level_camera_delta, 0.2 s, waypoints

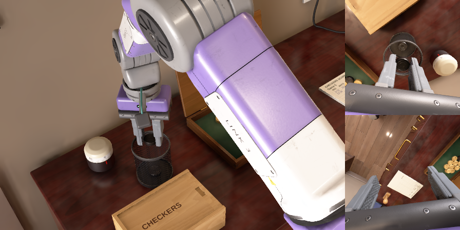R 386 417 581, 0 100 0, -99 0 16, 94. L -85 622 598, 0 100 0, -99 0 13, 27. Camera 743, -4 68 73, 100 6 0

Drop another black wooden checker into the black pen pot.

R500500500 L500500500500499500511
